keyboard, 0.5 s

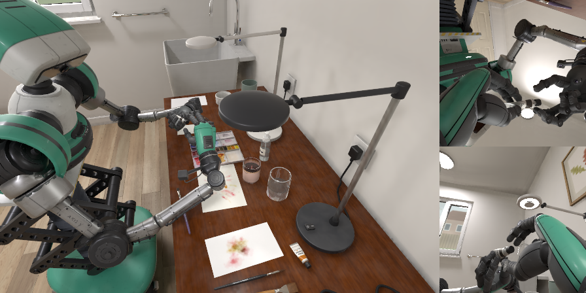R -120 439 647, -56 12 82, 23 -93 30, 32, tips 14 24 124, 23 70 125, 5 71 125, -10 41 61, -22 40 55. L -152 449 698, 14 -66 -73, 68 -47 56, 3, tips 15 -37 124, 25 -56 125, 6 -56 125, -10 -43 56, -22 -42 51. Camera 654, -2 64 77, 100 3 0

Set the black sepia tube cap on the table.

R> a2 r1 w2 k33 e7 j47 ring 0 -1 5 little -1 0 2 L> r1 w1 i13 q3 l19 x3 thumb 0 0 1
